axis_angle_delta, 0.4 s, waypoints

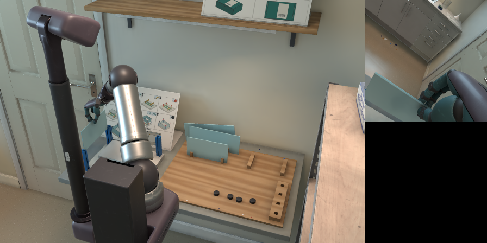R 512 472 231, 1 7 -100, 2 100 7, 0, tips 15 41 124, 23 54 125, 7 55 125, -10 43 56, -22 42 51. Base. Camera -816 -474 1202, 80 30 -53, 35 -94 -1

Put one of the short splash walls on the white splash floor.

position: 0.0 0.0 -5.0; rotation: -0.77 0.52 -0.37 0.5; thumb: 0.1 1.4 -0.5; index: -0.1 -0.7 -0.3; middle: -0.1 -0.6 -0.3; ring: 0.0 -0.1 0.0; little: 0.1 -0.1 0.1
base: 0.0 -0.1 0.0
